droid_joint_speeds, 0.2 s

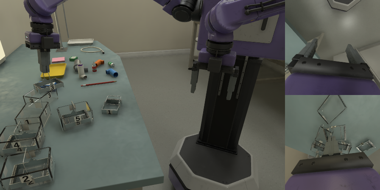R joints 141 47 -5 65 -14 -68 -75, 535 -612 171, 15 -6 -99, -93 34 -16, 1. L joints 115 6 67 95 91 82 -124, 420 -60 146, 0 0 -100, 0 100 0, 94. Torso joints 647. Camera 1010 -24 431, -80 -36 -47, -41 91 0

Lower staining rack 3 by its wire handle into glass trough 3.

[-0.30, 0.30, 0.33, -0.50, 0.02, -0.29, -0.92, 1.00, 0.00, 0.00, 0.00, 0.00, 0.00, 0.00, 0.00, 0.00, 0.000]
